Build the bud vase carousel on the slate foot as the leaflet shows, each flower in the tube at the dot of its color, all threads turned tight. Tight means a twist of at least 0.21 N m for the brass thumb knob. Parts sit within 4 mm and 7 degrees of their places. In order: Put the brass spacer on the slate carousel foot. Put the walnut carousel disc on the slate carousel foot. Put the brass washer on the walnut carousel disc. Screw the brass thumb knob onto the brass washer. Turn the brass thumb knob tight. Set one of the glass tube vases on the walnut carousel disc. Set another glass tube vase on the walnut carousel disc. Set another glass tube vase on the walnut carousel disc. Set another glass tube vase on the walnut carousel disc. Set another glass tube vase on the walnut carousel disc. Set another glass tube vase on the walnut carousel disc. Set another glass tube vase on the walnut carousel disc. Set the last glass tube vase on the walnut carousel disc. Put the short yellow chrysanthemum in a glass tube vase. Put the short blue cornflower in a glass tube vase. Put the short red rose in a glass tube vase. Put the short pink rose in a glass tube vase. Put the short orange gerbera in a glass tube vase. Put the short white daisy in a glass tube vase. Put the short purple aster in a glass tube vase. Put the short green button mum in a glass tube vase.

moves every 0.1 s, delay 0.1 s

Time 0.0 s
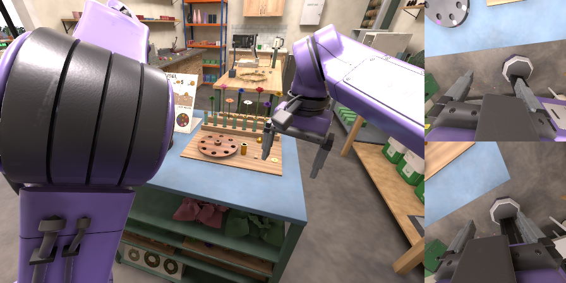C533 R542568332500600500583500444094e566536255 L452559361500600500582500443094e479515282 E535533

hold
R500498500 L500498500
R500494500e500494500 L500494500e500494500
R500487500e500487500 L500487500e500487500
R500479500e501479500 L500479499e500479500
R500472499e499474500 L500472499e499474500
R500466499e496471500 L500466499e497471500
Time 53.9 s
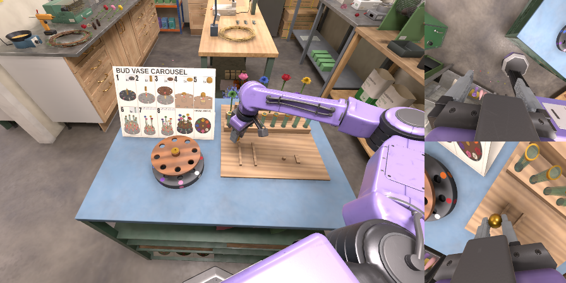C550 R520636371488599512570500571029e599573319 L364553264500600500592500538094e444510244 E477550

R426485478500475501500
R426486477500475501500e450494524
R426485477500476500500e446495522
R426486477500475500500e443496519
R426486477500476500500e442496515
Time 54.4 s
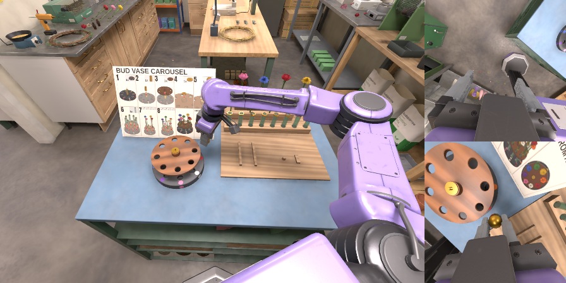C550 R491631362485599507542500591029e580571329 L364553264500600500592500538094e444510244 E477550

R429488478500476501500e442497511
R442496482500480501500e452502507
R458503487501485501500
R476506492501491501500
hold
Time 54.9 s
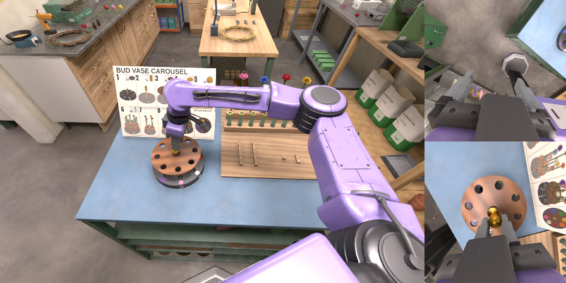C550 R468628355483599503515500599029e559570333 L364553264500600500592500538094e445510244 E477550

hold
R499501500500499500500
hold
hold
hold
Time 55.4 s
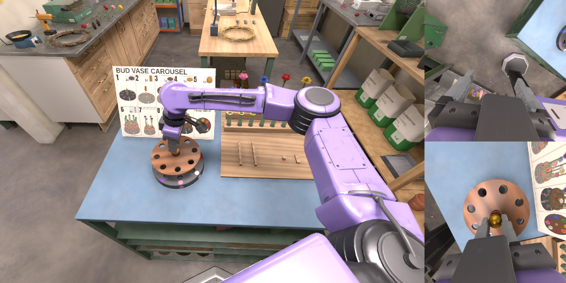C550 R466629355483598502512500599029e556571334 L364553264500600500592500538094e444510244 E477550

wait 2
R501500500
R501502500
R502504500
R502506500
R501506500
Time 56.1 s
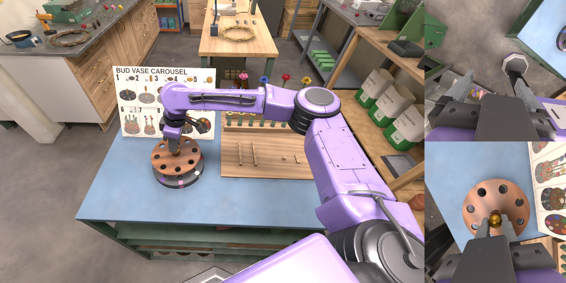C550 R466630355483599502512500599029e557571334 L364553264500600500592500538094e445510244 E477550

R501507499
R500506499
hold
hold
R500499500
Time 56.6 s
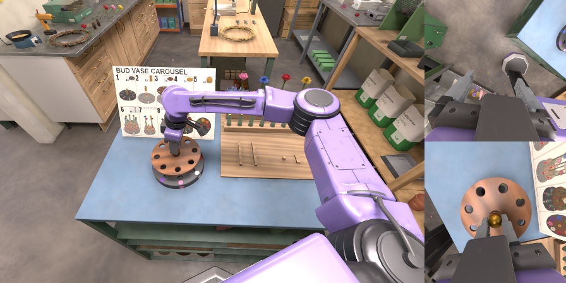C550 R466633355483599503512500599029e557572334 L364553264500600500592500538094e444510244 E477550

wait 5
R500499499499508501500
R500499499499515501500
R500499499499522500500
R500499499499524500500
R500499499499525500500e496493500
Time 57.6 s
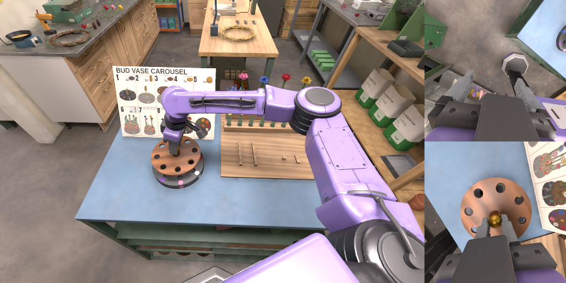C550 R466633355483598504525500597029e557571334 L364553264500600500592500538094e444510244 E477550

R500499499499526500500
R500499499499526500500
R500499499499526500500
R500499499499526500500e495492499
R500499499499526500500
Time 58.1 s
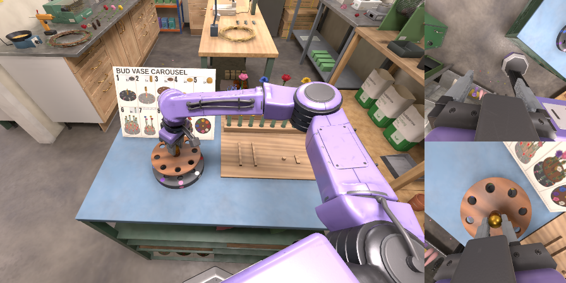C550 R466633355486598510556500583029e556568333 L364553264500600500592500538094e445510244 E477550

R500499499499526500500
R500499500499526500500
R500499500499526500500e491494499
R500499500500525500500
R500499500500525500500
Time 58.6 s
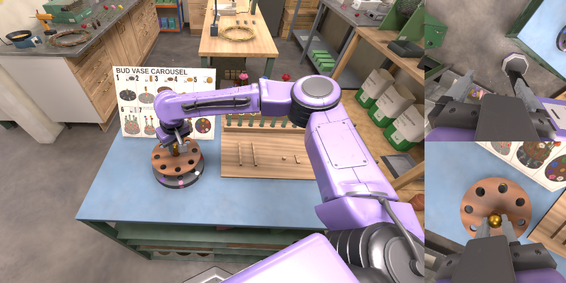C550 R466633354490599514582500558029e553564333 L364553264500600500592500538094e445510244 E477550

R500499500500526500500
R500499500500526500500
R500499500500526500500
R500499500500526500500e489494498
R500499500500526500500
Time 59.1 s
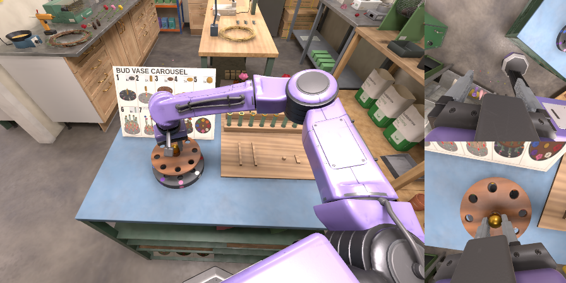C550 R466633354496599516596500526029e549560332 L364553264500600500592500538094e445510244 E477550

R500499500500526500500
R500499500500525500500
R500499500500525500500
R500499500500525500500
R500499500500526500500e489493496
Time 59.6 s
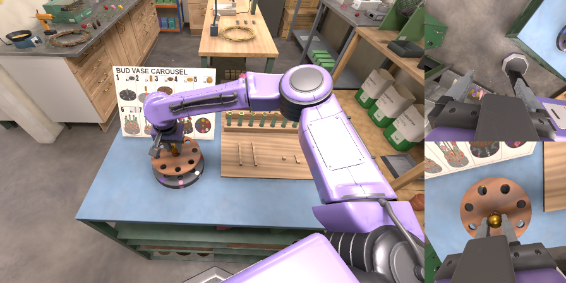C550 R466633354501599517600500492029e545557331 L364553264500600500592500538094e445510244 E477550

R500499500500526500500
R500499500500525500500
R500499500500523500500
R500499500500516500500
R500499500500509500500
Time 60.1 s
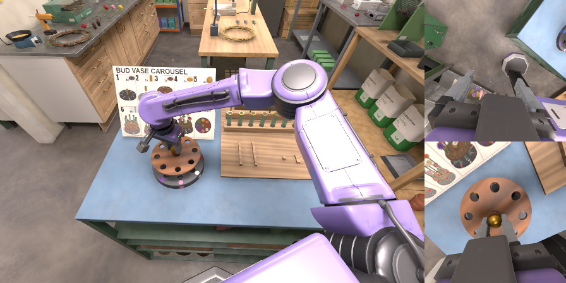C550 R466633354507599515591500458029e541554329 L364553264500600500592500538094e445510244 E477550

hold
hold
hold
hold
R500499500500500500511
hold
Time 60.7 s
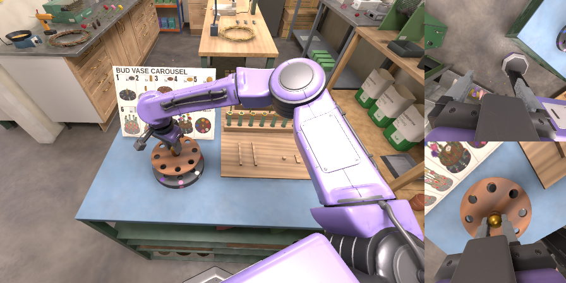C550 R466633354508599514587500451029e539553328 L364553264500600500592500538094e445510244 E477550

hold
hold
R501501500498498501500
R501502500496494502500e508510505
R501503500493489503500
R501503501492487504500
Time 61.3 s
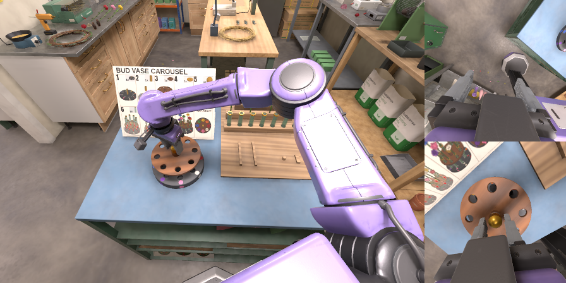C550 R466633354507599513588500453040e540554329 L364553264500600500592500538094e445510244 E477550

R500503501491485504500
R500502501490485504500
R500502500492487503500
hold
hold
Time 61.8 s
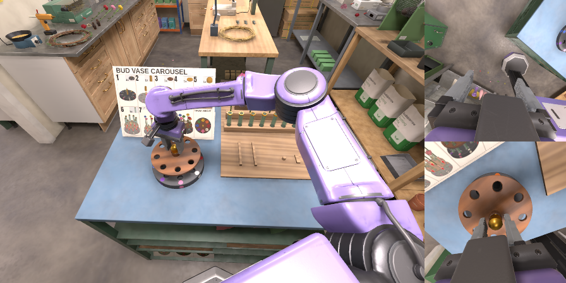C550 R466634355501600502596500471040e544559331 L364553264500600500592500538094e444510244 E477550

R501500500499499501500
hold
hold
R500500500
hold
